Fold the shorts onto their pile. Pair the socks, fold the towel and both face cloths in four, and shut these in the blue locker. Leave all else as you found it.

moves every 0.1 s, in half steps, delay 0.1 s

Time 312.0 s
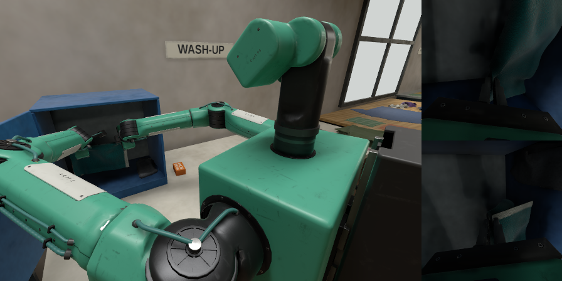C522 R391593485450553569533585459009e510553460 L350593461450552569533585459007e404545336

R481516538506498504500 L481514538508498504500
R483522533506498504500 L485520532508498504500
R486526523506500504500 L490522522
R502524499503500501500 L504524499
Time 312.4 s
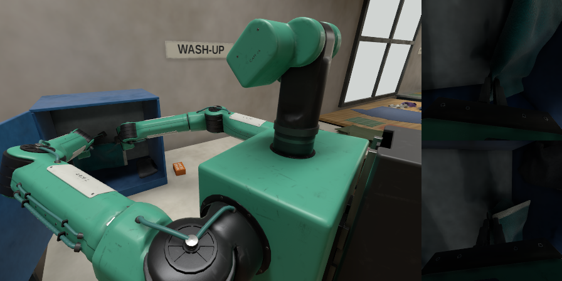C522 R386598493448549570531587462009e507557458 L345597469448548570531588463007e408551345

R517518474497500497500 L517520474497500499500
R526516462494500496500 L523518459494500496500
R525520460492500494500 L526520458494500494500
R524528465491500492500 L523528461491500492500
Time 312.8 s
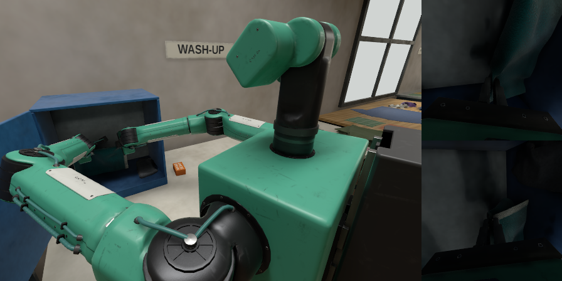C522 R388602490448550569532586461009e508559459 L347602466448550569532587461007e406552342

R522530465491498492500 L522530465489500493500
R522530465491500492500 L523530467489500493500
R522530465489500491500 L522532465491498492500
R522532465489500491500 L522534464489498491500
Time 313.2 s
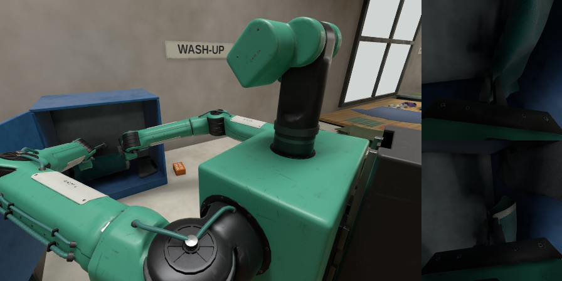C522 R392609483451557566536582456009e510561461 L351609459451557566536582456007e403551336

R521534468489500491500 L521536466489500491500e497498497
R522536470489500491500 L519534469489500491500e497500499
R520536470487500492500 L522536470489500491500
R520536470486500490500 L521538468486500490500
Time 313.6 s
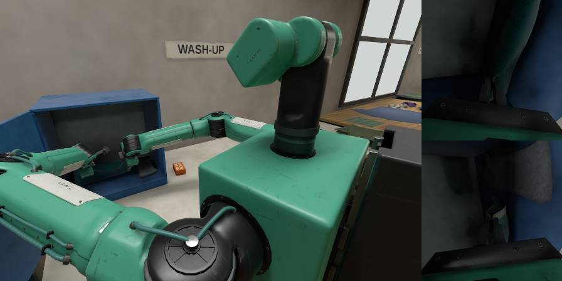C522 R396616476455565561541576449009e510563461 L355616453454564561540577450007e402550333

R520536470486500490500e494512496 L520538470486500490500
R520538470489500491500 L518538471489500491500
R519538473489500491500 L520538470489500491500
R518538471486498490500 L518538471487500492500
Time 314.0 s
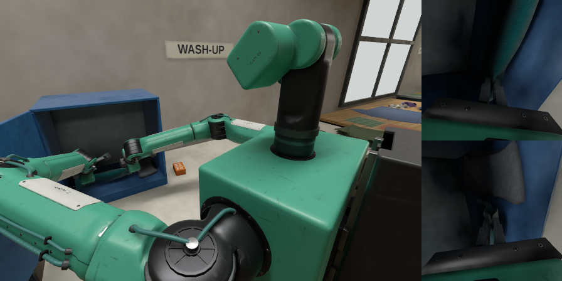C522 R399624470459573555545569443009e511566461 L359624447459572556545569444007e401552330

R517534474487500492500 L517536474487500492500
R513522483492500494500 L513522483
L506506494495500497500
L504500499497500499500
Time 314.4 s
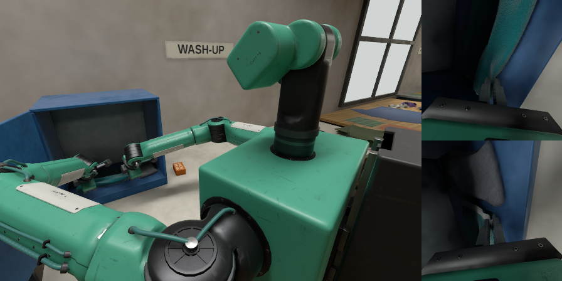C522 R402631465463579549549561438009e511569461 L361631442462578550549563439007e400554329

hold
hold
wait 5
R504498501
hold
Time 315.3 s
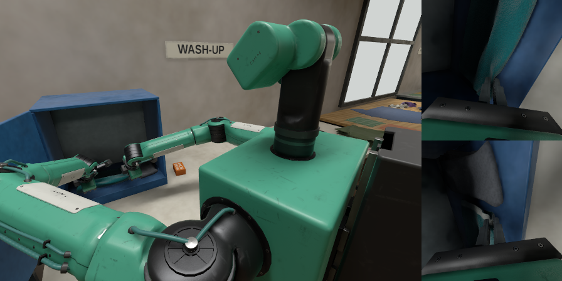C522 R402631465463579549549561438009e511569461 L361632442463578550549562439007e400554329

hold
R502498499
R502496499500500500510 L502496499500500500504
R504494499 L503494497
R504490499500500500504 L503490497500500500510
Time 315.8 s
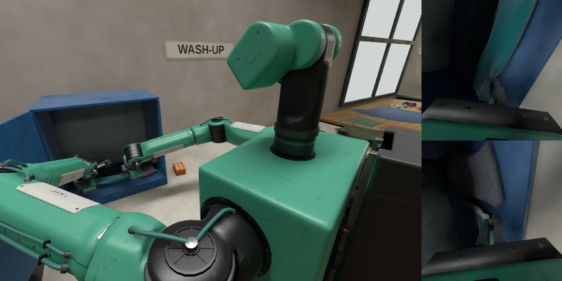C522 R402631465463579549549561438017e511569461 L361631442463578550549562439011e400554329

R503488497 L503488497
R503488497500500500511 L504488499500500500510
R503490497 L504488499
R505490496 L505488496e502492506
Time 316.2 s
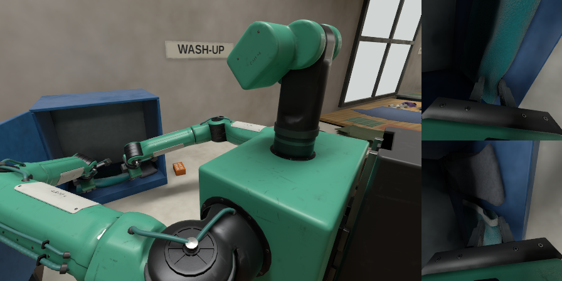C522 R403630465463579549549561438032e511568462 L362630441463578550549562439031e400553328

R509490489 L509488489
R515488481 L515488481
R515488476e505510503 L517490474
R514482479e505514503 L514484477498500501500
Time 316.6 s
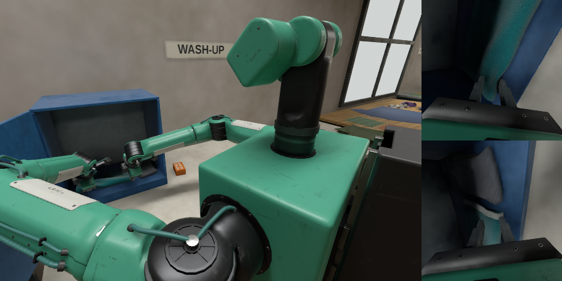C522 R404628463463579549549561438032e511567462 L363628439463578550549562439031e399550327

R512470486494500496500 L510468484492500496500
R508452493487500492500 L508452493487500492500
R503442501484500488500 L504444499484500488500
R501444504484500488500 L501444504484500488500
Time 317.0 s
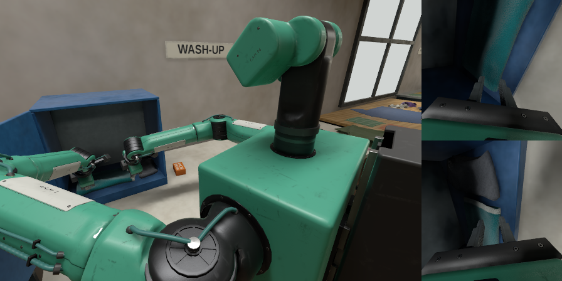C522 R406622460466582546551557436032e512566463 L365622436465582546551558436031e399546324

R498446507486500488500 L499444509486500488500
R497450509486500490500 L499450511486500490500
R497468505 L501466508491500492500
R501488502497500499500
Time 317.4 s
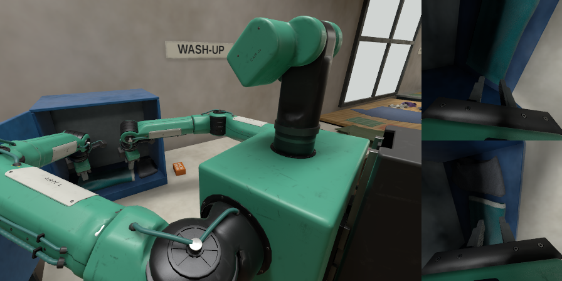C522 R405611461473589536555545430032e511561462 L364612437472589537555546430031e401543328

hold
R502498499
R504498499500500500500 B499500500
B492500498
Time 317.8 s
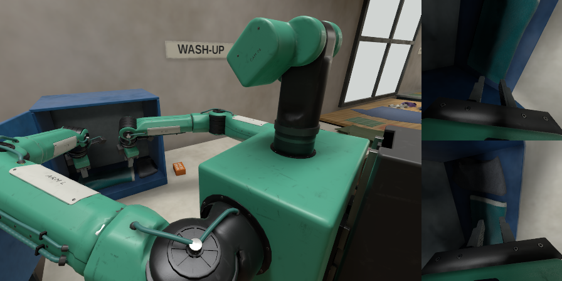C522 R405610461474590535556544429032e510560461 L364610438474590536556544430031e402542330

B479501495
R506494498 B464502491
L510488493501500502500 B452503489
B443503487
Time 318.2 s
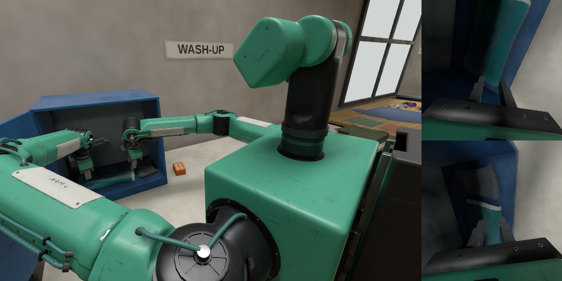C522 R411611459475590535555543429032e518560457 L370611436475590536555544429031e407542326

B438504485
B436504484
B438504485
L500500500 B443503486
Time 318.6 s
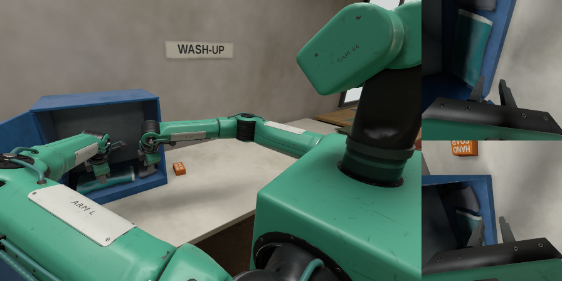C522 R435610446476590537552544426032e540560440 L393610424476590537552544427031e424542314

B452503488
B463502491
B476501495
hold
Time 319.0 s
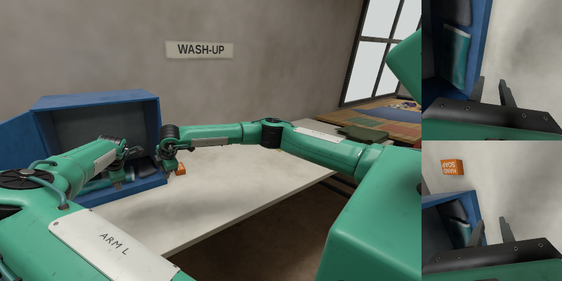C522 R454609434477590538549544425032e558560425 L411610414477590538549545425031e438543304

hold
hold
hold
hold
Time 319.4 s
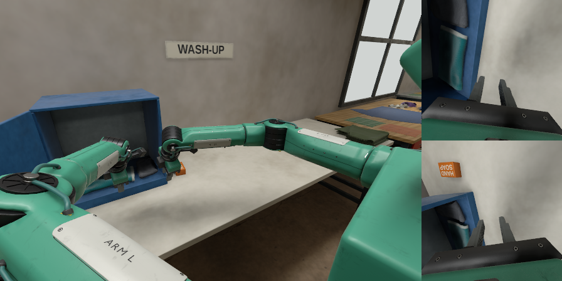C522 R455611434477590537549544424032e560561423 L412611414477590538549544425031e440543303

hold
hold
hold
hold
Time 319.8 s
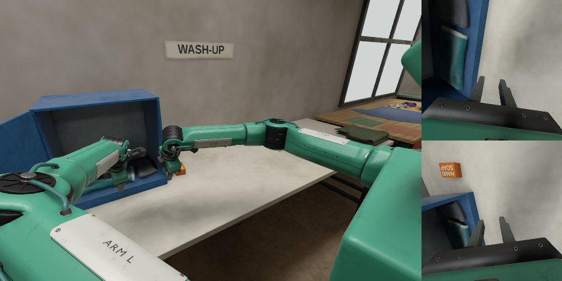C522 R455610433477590538549544425032e560560423 L412610413477590538549544425031e440542302

hold
R504496494497500499503 L504496492497500499504
R508496479491496492500 L509494462491496492500
R510494459482492485507 L515494428481492485508
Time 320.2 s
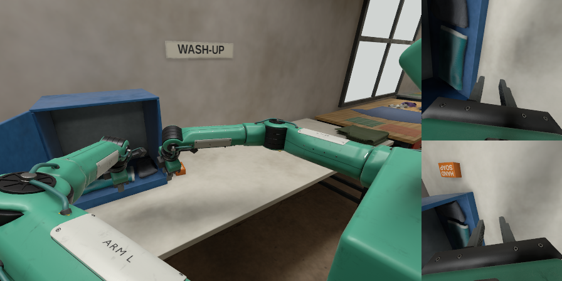C522 R455610433478590537549543424032e560560423 L412610413477590537549544424031e440542302

R512492446477488480500 L518492406475488481500
R511490444475488481503 L519492403475488481503
R512492446475488481500 L520490405475488481500
R512492446473488481504 L520492405473488481503
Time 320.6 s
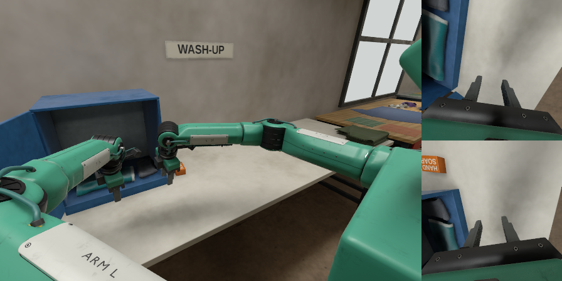C522 R457609423487597522559525423042e557560421 L415609397486596522558526423042e437539293

R512492446474488483500 L520490405470488480500
R513492450476490485500 L519490410473488481500e494490475
R510494467484494490500 L515494443482494489500
L507496477
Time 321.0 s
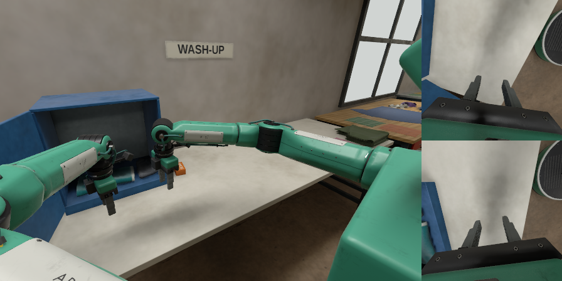C522 R459608412498600503567504426046e552561417 L419608378498600504567504426045e435537285

hold
R503498501500500500500
hold
hold
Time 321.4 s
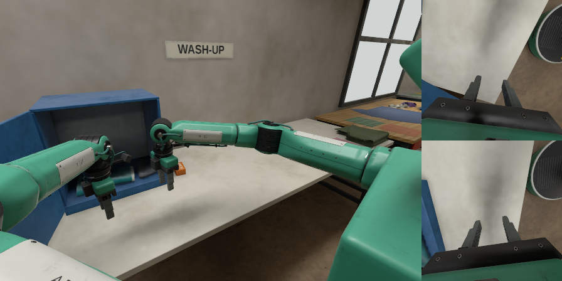C522 R459607411500600500567500426046e552561416 L420607375500600500567500426045e435536284

hold
hold
hold
L504496501
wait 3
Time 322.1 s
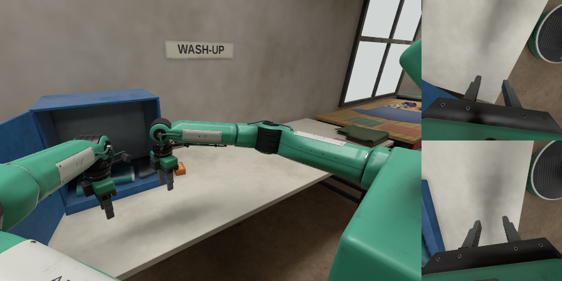C522 R459607411500600500567500426046e552561416 L420607375500600500567500426045e435536284

B500499500
B501496500
B502491499
B503486498
B504481498
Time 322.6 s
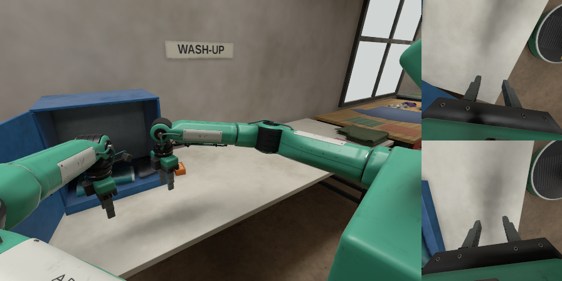C522 R460607412500600500567500426046e553561418 L420607376500600500567500426045e436536286

B505476497
B506471497
B506467496
B507463496
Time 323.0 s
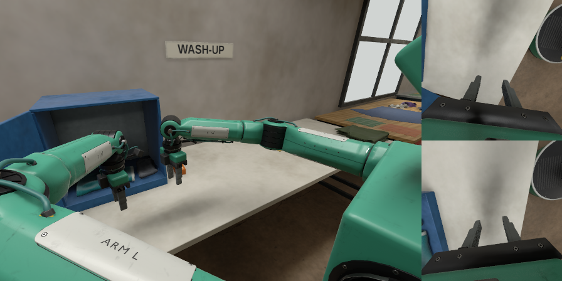C522 R467607421500600500567500425046e560561426 L427607386500600500566500425045e441536295

B508459495
B510454495
B510450494
B511447494
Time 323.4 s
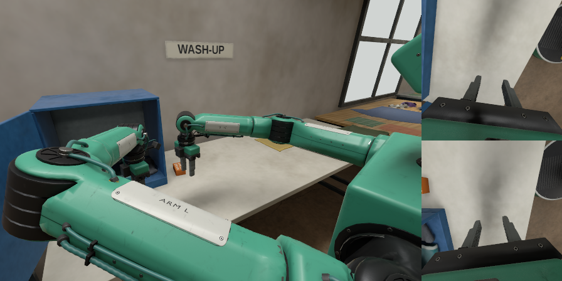C522 R479607436500600500566500425046e572561440 L438607401500600500565500424045e452536311

B511443494
B512440494
B513437493
B514434492
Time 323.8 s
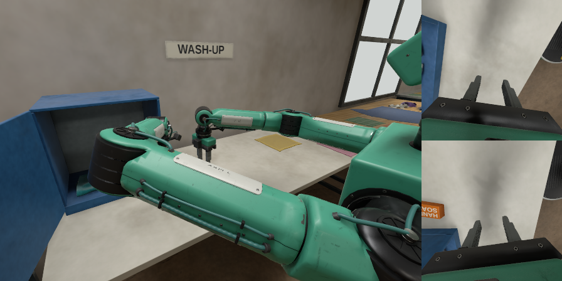C522 R495607457500600500564500423046e588561459 L454607423500600500564500423045e466536332

B514431492
B514429492
B514428492
B515426491
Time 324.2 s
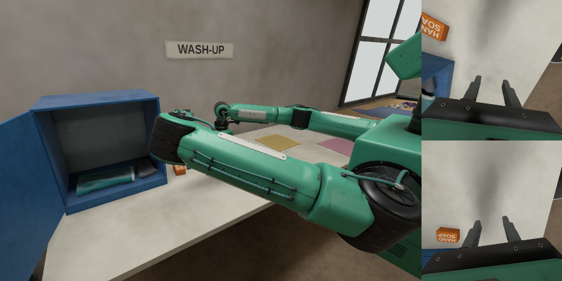C522 R516607483500600500563500422046e609561482 L475607449500600500562500422045e484536358

B515424491
B515424491
B515423492
B516423491
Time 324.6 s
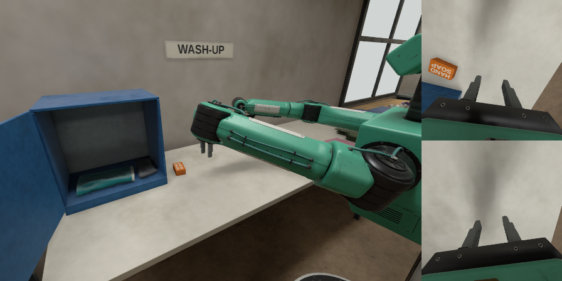C522 R540607510500600500561500421046e633561507 L498607478500600500560500420045e505536386

B516422491
B515422491
B515423492
B515424492
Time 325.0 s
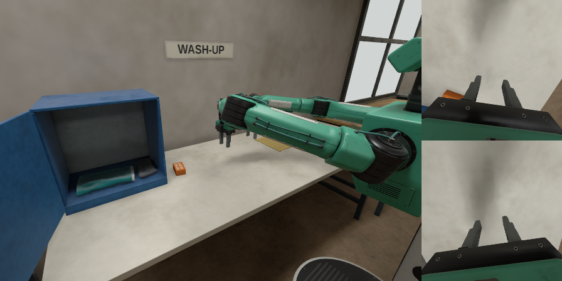C522 R565607538500600500559500419046e658561532 L522607506500600500558500419045e527536414

B515426492
B515427492
B514429492
B514431492
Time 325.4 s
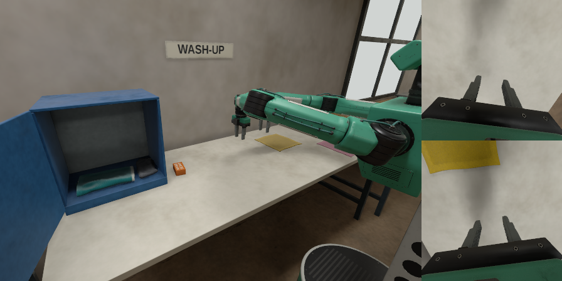C522 R590607563500600500557500418046e682561556 L546607533500600500557500417045e549536441

B513433492
B513435492
B512439493
B512442494
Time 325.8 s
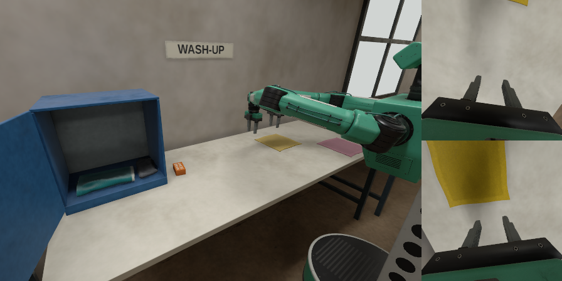C522 R613607586500600500555500416046e705561576 L569607557500600500555500416045e569536465

B511446494
B510449494
B509453494
B509457495
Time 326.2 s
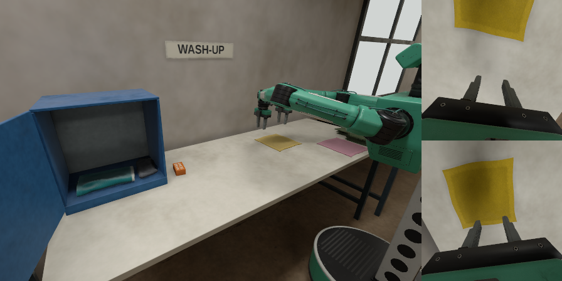C522 R632607605500600500553500415046e725561593 L587607576500600500553500415045e586536484

B508461496
B507466496
B506470497
B505475497
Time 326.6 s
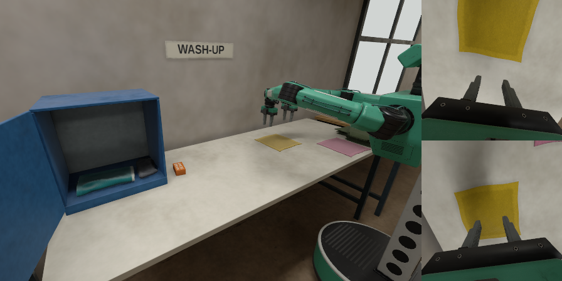C522 R647607618500600500552500415046e738561605 L601607590500600500552500415045e599536498

B504480498
B503485498
B502489499
B501494499
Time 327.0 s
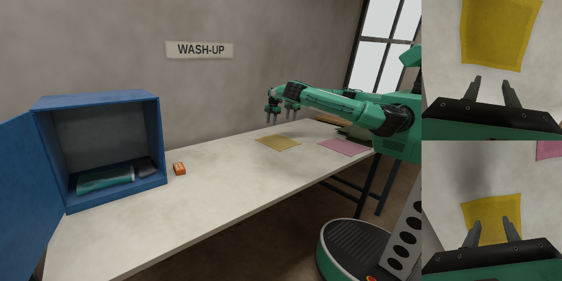C522 R654607624500600500552500414046e746561611 L609607597500600500551500414045e605536505

hold
hold
hold
R500524500 L499524498
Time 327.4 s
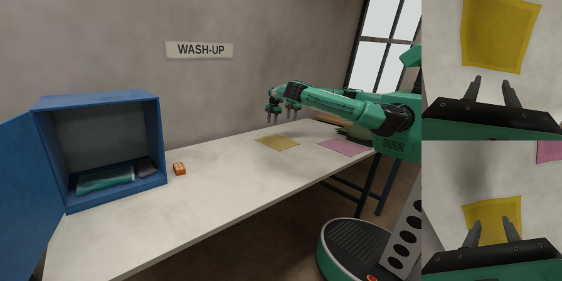C522 R656607625500600500551500414046e747561612 L610607598500600500551500414045e607536506

R499550503 L497550497
R496566501500498500500 L494564496500498500500
R496564501 L494562496
R498562501 L496562495500498500500
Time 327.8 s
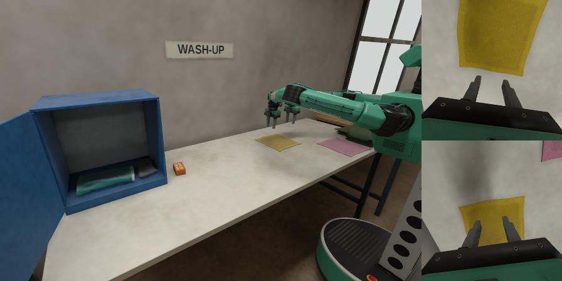C522 R655616626500600500552500414046e747565611 L609616597500600500552500414045e606540506

R498562501 L496562495
R498562501500498500500 L497560497
R498564501 L497560499501498502500
R500562500 L499562498e506528517
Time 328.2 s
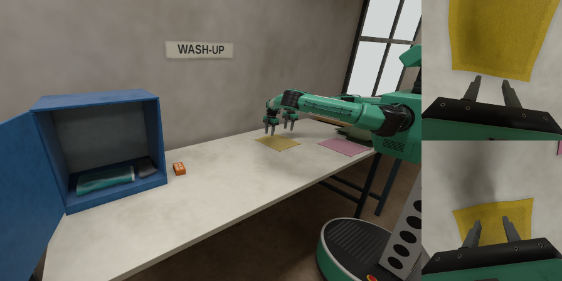C522 R654629626500600500553500415046e745572610 L607629597500600500552500415045e605547507

R500562500 L499562498500498500500
R502562499501498502500 L501562497
R502560499 L501558497
R502536499 L501536497
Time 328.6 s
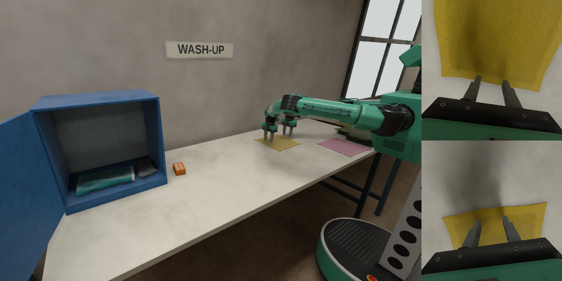C522 R653643626500600500554500416046e744578608 L607642596500600500553500415045e605553510

hold
R504502499
R502502499 L502502499500498500500
hold
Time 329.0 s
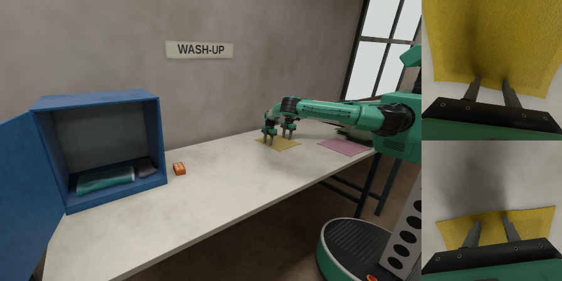C522 R653647626500600501554501416046e744581607 L607647596500600500554500416045e606555511

hold
R502502499500500500494 L502502499500500500495
hold
hold
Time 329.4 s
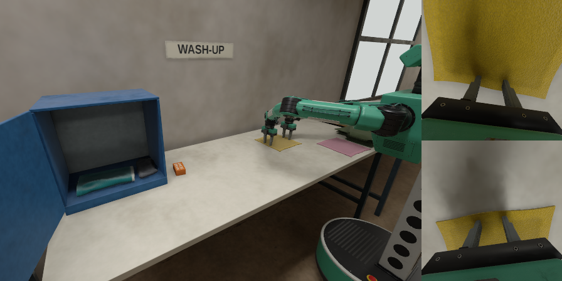C522 R653647626500600500554500416040e743581607 L607647596500600500554500416042e606555511

hold
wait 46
R502502499498500501494 L501502497500500500494
hold
R503502497500500500500
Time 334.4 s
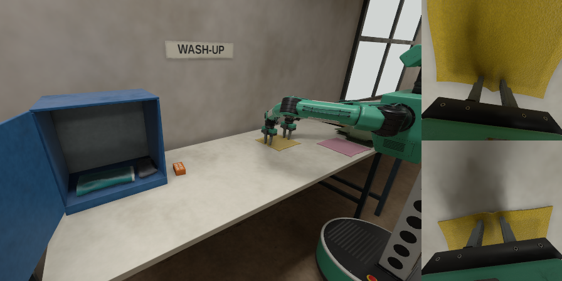C522 R653647626500600500554500416034e743581607 L607647596500600500554500416034e606556510

hold
hold
hold
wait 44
R502502499500500500494 L501502497499500503494
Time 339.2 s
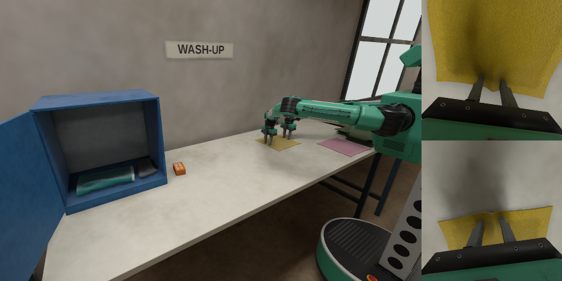C522 R653647626500600500554500416034e743581607 L607647596500600501554500416034e605556510

hold
hold
L502502499
R504502499498500501495 L502502499500500500494
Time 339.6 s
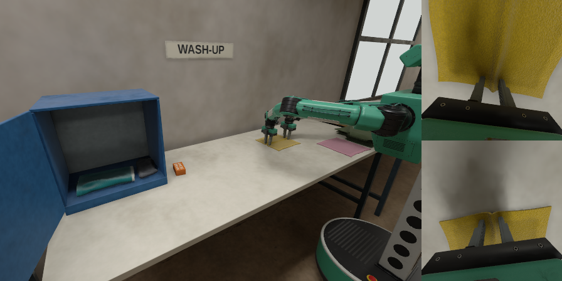C522 R653647626500600501554500416028e743581607 L607647596500600500554500416029e606555511

hold
hold
hold
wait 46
R502502499500500500494 L501502497500500500494
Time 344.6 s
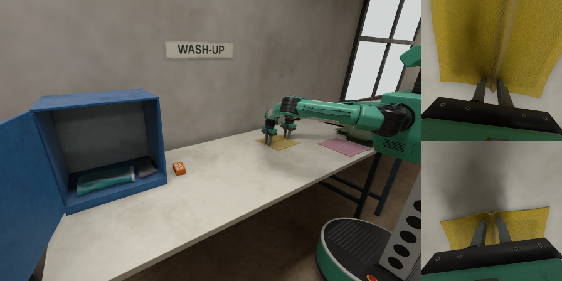C522 R653647626500600500554500416024e743581607 L607647596500600500554501416023e606555511

hold
hold
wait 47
R504502499500500500494 L501502497498500501494
hold
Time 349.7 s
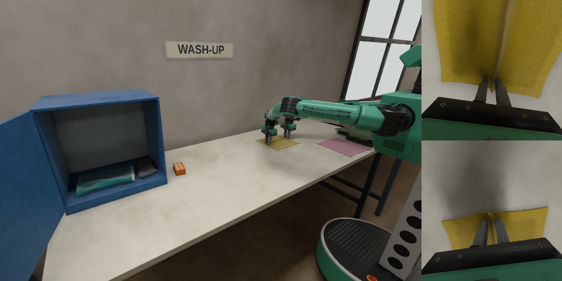C522 R653647626500600500554500416018e743581607 L607647596500600501554501416017e606555510

hold
hold
R502502499500500500496 L502502499500500500496
hold
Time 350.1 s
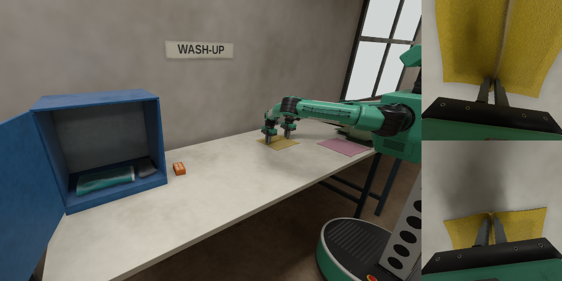C522 R653647626500600500554500416008e743581607 L607647596500600500554500416006e606555511

hold
hold
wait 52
R503478501 L501476502
R499454504 L499452504
